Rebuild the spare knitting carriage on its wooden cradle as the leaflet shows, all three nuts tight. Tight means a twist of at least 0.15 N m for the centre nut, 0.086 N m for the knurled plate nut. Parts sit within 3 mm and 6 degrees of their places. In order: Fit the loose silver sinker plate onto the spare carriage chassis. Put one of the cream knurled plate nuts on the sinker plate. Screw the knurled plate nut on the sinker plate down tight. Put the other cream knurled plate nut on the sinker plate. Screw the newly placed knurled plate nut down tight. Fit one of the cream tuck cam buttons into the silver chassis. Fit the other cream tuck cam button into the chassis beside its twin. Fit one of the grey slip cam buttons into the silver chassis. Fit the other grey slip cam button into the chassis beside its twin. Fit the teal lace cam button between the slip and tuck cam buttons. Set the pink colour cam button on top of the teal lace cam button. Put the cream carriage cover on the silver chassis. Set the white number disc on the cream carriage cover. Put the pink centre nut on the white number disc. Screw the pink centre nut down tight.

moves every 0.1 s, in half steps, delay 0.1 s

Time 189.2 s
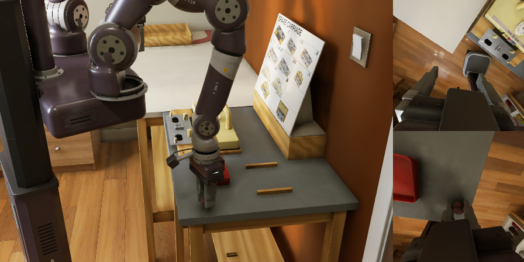C526 R500661483500600500548500412026e511535484 L441599634500600500550500414094e420489595

R506470586500426500500
R504480608500406500500
R508482624502394502500
R508484630502388502500
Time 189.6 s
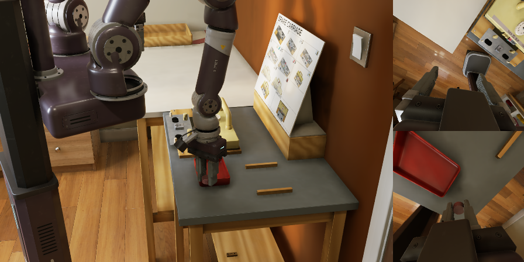C526 R502655499500600499583499445026e506527502 L441599634500600500550500414094e420489595

R508484630502384502500e467488596 Le500502500
R508486630502384500500e468492585
R508486630502384500500e476494587 Le500504500
R508486628502386498500e480496582 Le500504500
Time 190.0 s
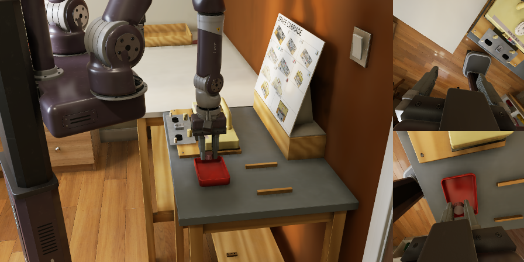C526 R504652526499600499597501522026e498524522 L441600634500600500550500414094e420489595

R506488628500386500500e476504569
R506486630500384500500e481508532 Le502498502
R508484630502384500500e472518547 Le502498504
R506484630502386500500
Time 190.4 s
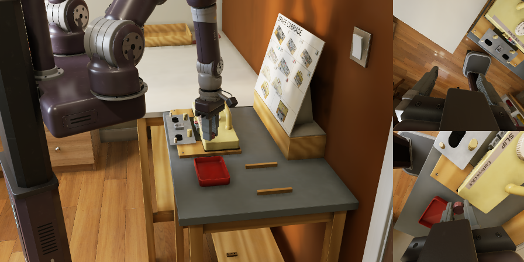C526 R507649553500600499550501587026e493525536 L441600634500600500550500414094e420489594

R508486628502386500500
R510484622502392500500
R508486610502402500500
R507494590502418500500
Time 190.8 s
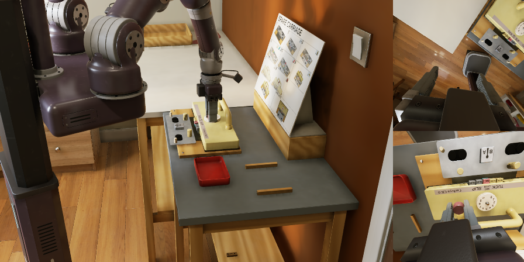C526 R509646580500600499471501596026e488531545 L441600634500600500550500414094e420489595

R505502570502436500500
R505510548502456500500
R502518524502476500500
R501518508
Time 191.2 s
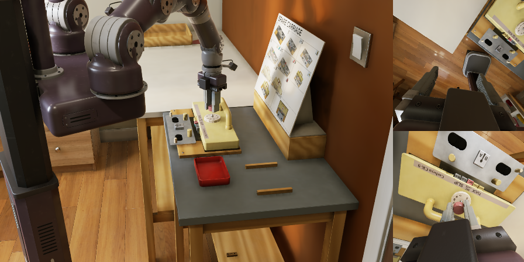C526 R511646595500600499430500572026e487541551 L441600634500600500550500414094e420489594

R500508500502498500500
hold
hold
hold
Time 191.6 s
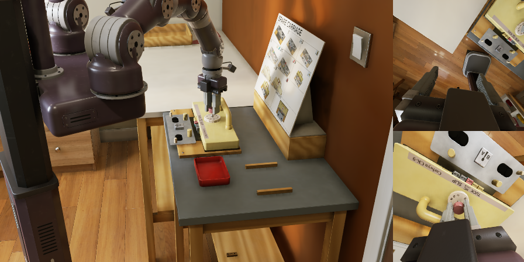C526 R511649597500600500427500569026e487544551 L441600634500600500550500414094e420489594

R500498498
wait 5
R502498496
hold
hold
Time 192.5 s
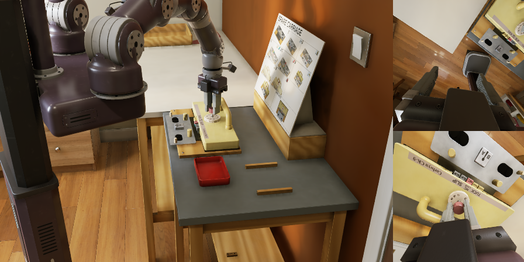C526 R511649597500600500428500569026e487544551 L441600634500600499550500414094e420489594

hold
R498506498
R498514498
R498516498
R500512498500502500500
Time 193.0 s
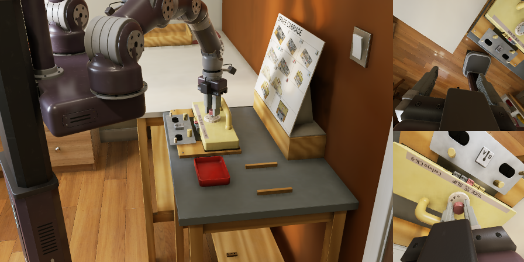C526 R511651597500600500428500569026e487546551 L441600634500600500550500414094e420489594

R498506498500514500500
R500506496500532500500
R500502498500568500500
R500498498500600500500
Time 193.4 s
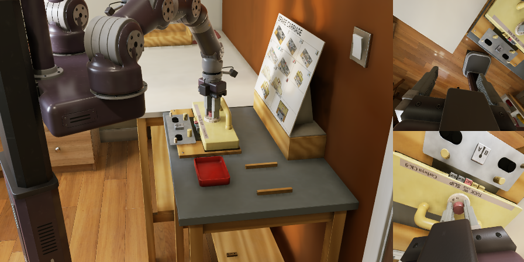C526 R511653597500600500440500580026e487548551 L441600634500600499550500414094e420489595

R500496498500616500500
R502496498500618500500
R502496496500620500500
R502496496500620500500
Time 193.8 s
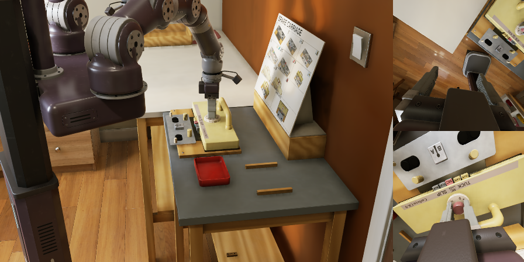C526 R511653597500600500518500598026e487548551 L441600634500600499550500414094e420489594

R500496496500620500500
R500496496500620500500
R499496494500620500500
R499496494500620500500
